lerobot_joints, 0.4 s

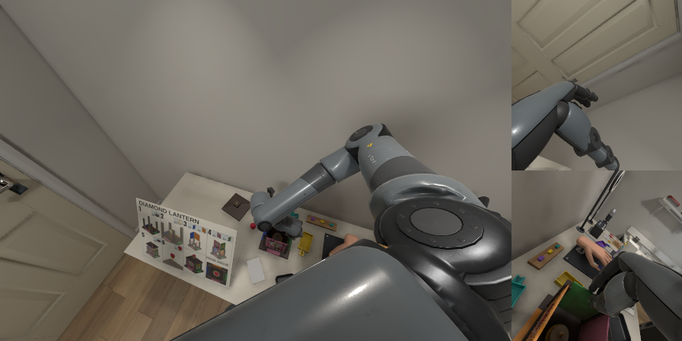R joints 57 53 -107 113 76 -89 -146, 305 -267 950, -6 -10 -99, -69 -71 11, 4, tips 16 37 123, 24 57 125, 6 57 124, -14 43 56. L joints -41 23 59 136 -88 43 -107, 370 432 1447, 84 -54 5, -53 -81 25, 96, tips 17 13 122, 29 -106 123, 6 -107 125, -18 -107 121. Torso joints 917. Base. Head -23 51. Camera 120 -31 1666, 58 -25 -78, -40 -92 0
{"right_j1.pos": 56.8, "right_j2.pos": 53.1, "right_j3.pos": -107.2, "right_j4.pos": 112.7, "right_j5.pos": 75.9, "right_j6.pos": -88.6, "right_j7.pos": -146.4, "right_grip.pos": 4, "right_thumb_x.pos": 16.4, "right_thumb_y.pos": 36.7, "right_thumb_z.pos": 123.1, "right_index_x.pos": 24.3, "right_index_y.pos": 56.6, "right_index_z.pos": 125.2, "right_middle_x.pos": 5.6, "right_middle_y.pos": 57.1, "right_middle_z.pos": 124.5, "right_ring_x.pos": -13.6, "right_ring_y.pos": 43.1, "right_ring_z.pos": 56.2, "left_j1.pos": -40.6, "left_j2.pos": 22.7, "left_j3.pos": 58.9, "left_j4.pos": 136.1, "left_j5.pos": -88.4, "left_j6.pos": 42.6, "left_j7.pos": -107.3, "left_grip.pos": 100, "left_thumb_x.pos": 16.9, "left_thumb_y.pos": 12.6, "left_thumb_z.pos": 122.0, "left_index_x.pos": 29.1, "left_index_y.pos": -106.0, "left_index_z.pos": 123.5, "left_middle_x.pos": 5.6, "left_middle_y.pos": -106.9, "left_middle_z.pos": 124.6, "left_ring_x.pos": -18.0, "left_ring_y.pos": -107.0, "left_ring_z.pos": 121.0, "t1.pos": 917.0, "forward.pos": 0.0, "left.pos": 0.0, "turn_left.pos": 0.0, "pan.pos": -23.5, "tilt.pos": 50.9}

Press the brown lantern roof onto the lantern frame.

{"right_j1.pos": 57.3, "right_j2.pos": 63.1, "right_j3.pos": -97.6, "right_j4.pos": 116.8, "right_j5.pos": 85.1, "right_j6.pos": -79.0, "right_j7.pos": -134.5, "right_grip.pos": 45, "right_thumb_x.pos": 16.4, "right_thumb_y.pos": 14.2, "right_thumb_z.pos": 123.4, "right_index_x.pos": 26.8, "right_index_y.pos": 78.0, "right_index_z.pos": 124.1, "right_middle_x.pos": 5.6, "right_middle_y.pos": 78.8, "right_middle_z.pos": 124.5, "right_ring_x.pos": -13.5, "right_ring_y.pos": 41.1, "right_ring_z.pos": 63.3, "left_j1.pos": -40.6, "left_j2.pos": 22.7, "left_j3.pos": 58.9, "left_j4.pos": 136.2, "left_j5.pos": -88.5, "left_j6.pos": 42.6, "left_j7.pos": -107.2, "left_grip.pos": 100, "left_thumb_x.pos": 16.8, "left_thumb_y.pos": 12.6, "left_thumb_z.pos": 122.0, "left_index_x.pos": 29.1, "left_index_y.pos": -105.9, "left_index_z.pos": 123.5, "left_middle_x.pos": 5.6, "left_middle_y.pos": -106.9, "left_middle_z.pos": 124.6, "left_ring_x.pos": -18.0, "left_ring_y.pos": -107.0, "left_ring_z.pos": 121.0, "t1.pos": 917.1, "forward.pos": 0.0, "left.pos": 0.0, "turn_left.pos": 0.0, "pan.pos": -23.4, "tilt.pos": 50.9}
